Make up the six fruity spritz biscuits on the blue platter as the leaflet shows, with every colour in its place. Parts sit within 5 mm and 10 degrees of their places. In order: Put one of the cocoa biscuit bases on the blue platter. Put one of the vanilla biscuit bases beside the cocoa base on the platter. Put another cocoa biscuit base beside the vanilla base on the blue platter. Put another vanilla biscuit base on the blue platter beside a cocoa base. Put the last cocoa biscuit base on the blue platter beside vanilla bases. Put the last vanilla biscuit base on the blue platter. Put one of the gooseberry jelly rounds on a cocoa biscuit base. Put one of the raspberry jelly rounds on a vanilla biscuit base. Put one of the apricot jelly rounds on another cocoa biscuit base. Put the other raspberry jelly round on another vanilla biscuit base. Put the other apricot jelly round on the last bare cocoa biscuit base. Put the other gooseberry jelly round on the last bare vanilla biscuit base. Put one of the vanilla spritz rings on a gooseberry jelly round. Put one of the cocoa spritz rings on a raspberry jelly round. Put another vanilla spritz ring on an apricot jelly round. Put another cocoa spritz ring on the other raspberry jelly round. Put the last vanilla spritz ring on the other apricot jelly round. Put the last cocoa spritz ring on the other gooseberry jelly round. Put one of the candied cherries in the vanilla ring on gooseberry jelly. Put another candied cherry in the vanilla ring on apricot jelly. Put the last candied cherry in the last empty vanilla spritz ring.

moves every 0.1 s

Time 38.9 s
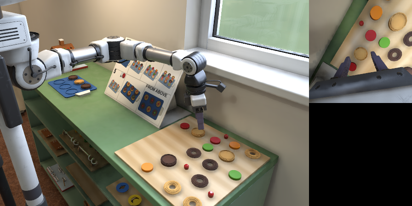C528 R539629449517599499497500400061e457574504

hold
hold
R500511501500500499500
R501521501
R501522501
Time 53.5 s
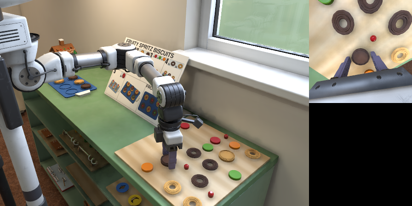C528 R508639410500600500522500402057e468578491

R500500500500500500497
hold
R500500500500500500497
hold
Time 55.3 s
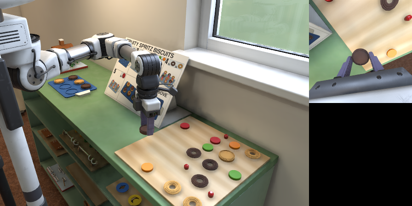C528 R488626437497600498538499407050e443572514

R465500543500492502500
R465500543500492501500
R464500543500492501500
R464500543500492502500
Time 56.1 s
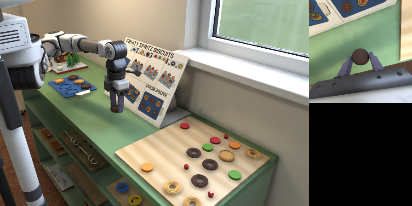C528 R458626473496600496558499418050e388575528

R464500542500492501500
R464500542500492501500
R464500542500492500500
R464500541501492500500e444491475
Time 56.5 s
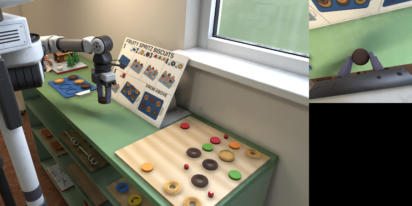C528 R443626492496600495567499426050e360577521

R464500541501492500500e449483473
R463500541501492501500e456488472
R463500542501492500500
R463501541501492500500
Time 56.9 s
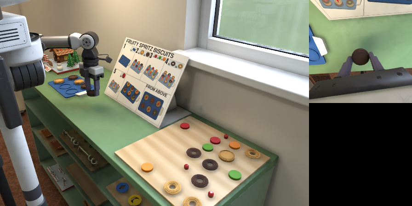C528 R427626510497600496576500435050e340573509

R464500541501492500500
R463500541501492500500
R463500541501492500500
R463500541501492500500
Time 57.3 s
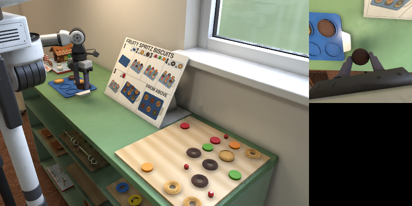C528 R412626528498600496583499444050e329573499

R463500541502492500500
R463500541502491500500
R463500540502491499500e492503490
R463502539502491499500e494504493
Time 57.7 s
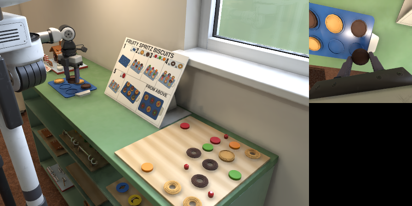C528 R396626545499600498589499455050e324574493

R464505537502492500500
R467508534502494500500
R476509524501497500500
R486508514
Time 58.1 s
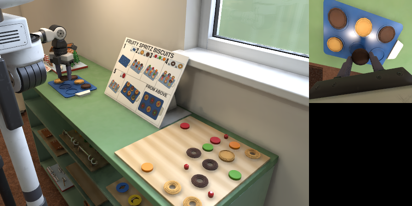C528 R382629559501600499593499464050e323575492

R494504507
hold
R500500500
hold
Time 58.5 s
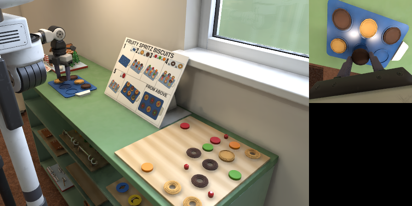C528 R381630561500600499593500463050e323576492

R500502499
R500510499
R501519498
R501520499501499500500
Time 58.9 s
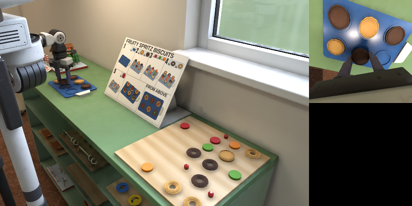C528 R381635561500600500593500464050e323578492

R500517499
R500511499500500500500
R500507500
hold
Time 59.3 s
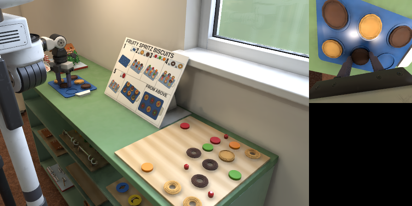C528 R381640560500600500593500464050e323580492

hold
hold
R500500500500500500511
hold
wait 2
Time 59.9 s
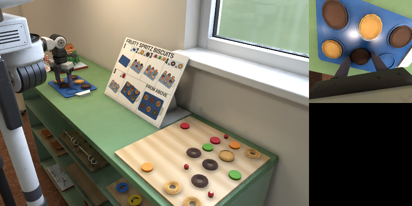C528 R381640560500600500593500464061e323580492

hold
hold
R500495499
R501486499
R505478494500501500500e499493499
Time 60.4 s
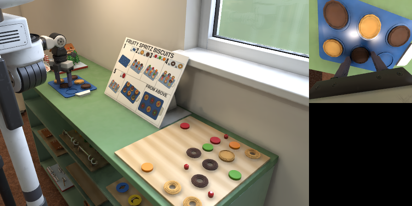C528 R381637560500600500593500464061e323579492

R512473485500502501500
R522476475500504501500
R532484467500505500500
R539492462499506500500
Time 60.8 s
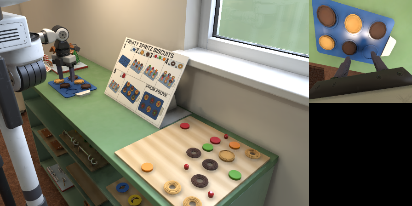C528 R390627550499600500591501459061e322575491

R542495461499507500500
R543497462499507500500
R542498462499506499500
R543499462499506499500e516502519
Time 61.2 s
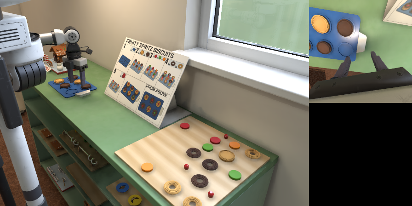C528 R407626533499600500587501450061e326573496

R543499463499507500500e521502524
R543500463499507500500e525501526
R543500462500507500500
R543499462500507500500
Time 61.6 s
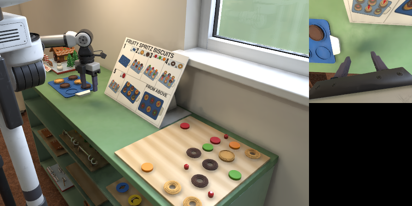C528 R426626517498600500581501442061e338573507

R543499463499507500500
R543500463499506499500
R543500462499506499500
R543500462499507500500
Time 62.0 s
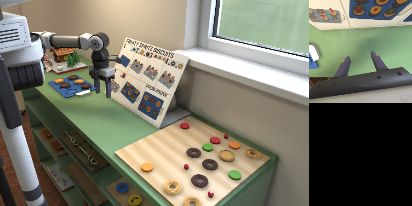C528 R444625500498600499575501434061e357571520

R544499463500507500500
R544499464500507499500e563501518
R543500463499506499500e563502513
R543500463499506500500
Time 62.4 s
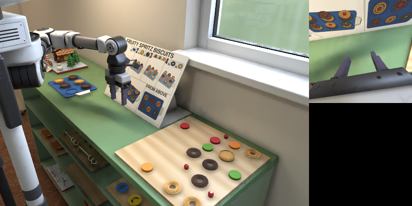C528 R462625484498600499568500427061e385570528

R544500464500507500500
R544499464500507499500
R544500464500507499500
R544500464500507499500
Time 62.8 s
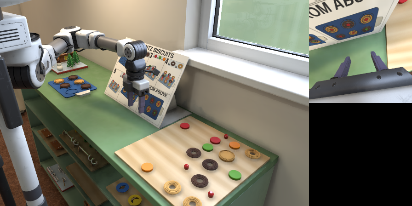C528 R481625468498600499561501420061e413569526

R545500464500506499500
R545500465500506499500
R544500465500507500500
R544500465500507500500
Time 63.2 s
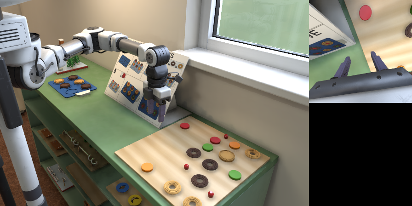C528 R500625453498600500553501415061e439568517

R545500465500507499500e548504470
R546500466500507499500
R546500467500507499500
R546500468500507499500
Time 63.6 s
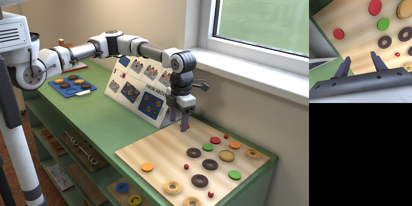C528 R520625438498600500544501410061e459568502

R547500468500508499500
R547500469500508498500
R548501470500507498500
R548504472500506499500
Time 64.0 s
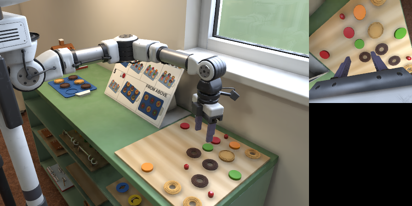C528 R540625424499600500533500406061e473568483

R546507474500506499500
R538509481500505499500
R526509490
R515507496
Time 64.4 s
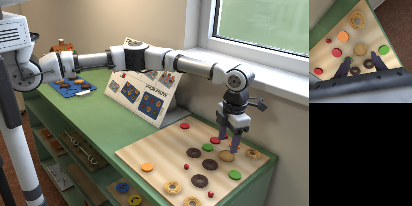C528 R556629414498600500527500404061e482570465

hold
R502501501
hold
hold
hold
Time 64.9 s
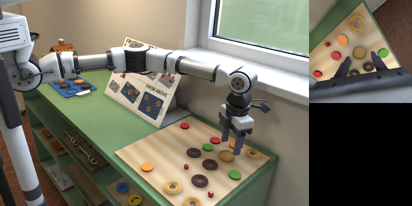C528 R557630414499600500527500404061e482571463

R498510502500500499500
R496520503
R496521503
R498516502
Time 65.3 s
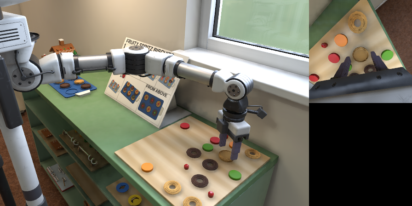C528 R556636415500600500527500404061e481574465

R499511501
R500507500
R501503500
R500501500
